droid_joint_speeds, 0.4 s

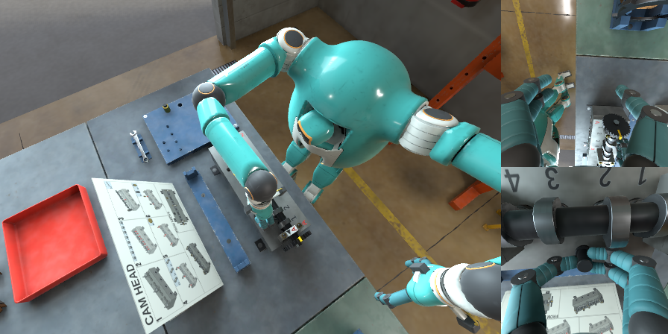R joints 101 31 -70 87 90 -91 2, 470 29 105, 5 3 -100, 26 96 5, 11, tips 0 -16 129, 12 12 131, -12 12 132. L joints 121 100 -94 109 -68 96 18, 386 389 229, -1 1 -100, 97 -26 -1, 95, tips 0 57 145, 12 -56 146, -12 -56 147. Torso joints 471. Base. Camera 597 123 822, -29 -29 -91, -68 73 -1

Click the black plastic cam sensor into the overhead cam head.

[0.00, 0.00, 0.00, -0.01, 0.00, 0.00, -0.01, 0.85, 0.000, -0.034, 0.011, 0.000, 0.033, 0.009, 0.000, 0.032, 0.012, 0.00, -0.01, 0.00, -0.01, 0.00, 0.00, 0.00, 0.24, 0.000, 0.000, 0.000, 0.000, 0.000, 0.000, 0.000, 0.000, 0.000, 0.000, 0.000, 0.000, 0.000]
